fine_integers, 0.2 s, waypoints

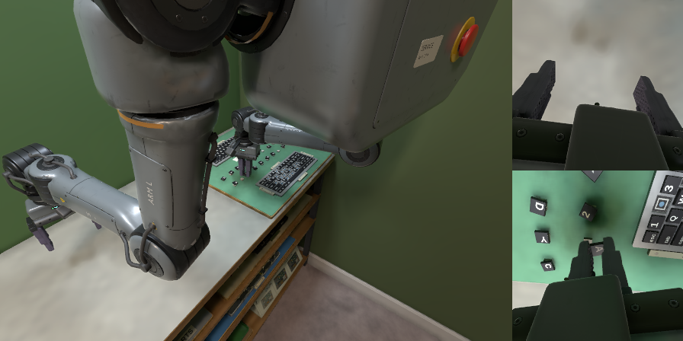R 417 -123 52, 0 0 -100, -86 -52 0, 15. L 434 409 104, 0 0 -100, 0 -100 0, 94. Base. Camera -187 342 606, 62 -53 -58, -65 -76 0
41690,-12290,5250,-27309,15448,16,1484,43383,40886,10403,31413,0,1,9400,0,0,0

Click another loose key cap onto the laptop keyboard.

38694,-14678,5650,-28495,13134,22,784,43334,40863,10410,31416,0,-3,9400,-6,11,-3
